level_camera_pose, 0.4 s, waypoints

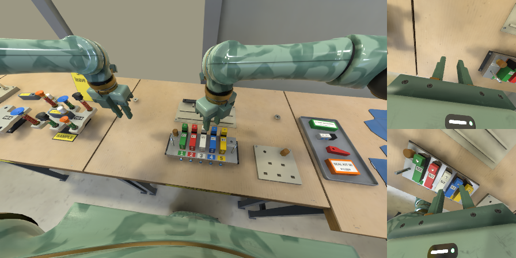R 63 352 270, 0 100 1, 81 0 59, 37. L -257 363 322, 0 100 0, 99 0 -14, 28. Base. Camera 496, 0 82 58, 100 0 0
R516588317500600501581500559037 L436591330500600500599500486028 B500500500

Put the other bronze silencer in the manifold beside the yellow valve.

R540590313500600500539500592037
